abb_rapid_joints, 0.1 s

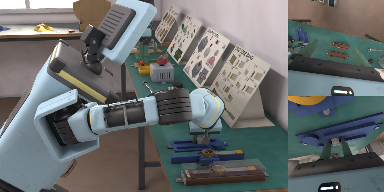R joints 148 31 -120 98 -44 41 132, 549 -45 25, 0 60 -80, -100 1 1, 32. L joints 163 47 -77 110 131 -115 76, 371 222 287, 0 0 -100, 0 100 0, 110. Torso joints 256. Base. Camera 145 -1510 693, 12 94 -31, 99 -13 0
T_ROB_R: MoveAbsJ [148.0,31.4,-120.5,97.7,-44.2,40.9,131.8], vmax, fine, tool0;
T_ROB_R: g_MoveTo 32.3;
T_ROB_L: MoveAbsJ [163.4,47.4,-77.4,110.4,131.2,-115.2,75.6], vmax, fine, tool0;
T_ROB_L: g_MoveTo 110.0;
Set_torso [255.5];
Set_base [0.0,0.0,0.0];

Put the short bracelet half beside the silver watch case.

T_ROB_R: MoveAbsJ [148.0,31.5,-120.5,97.7,-44.2,40.9,131.8], vmax, fine, tool0;
T_ROB_R: g_MoveTo 0.3;
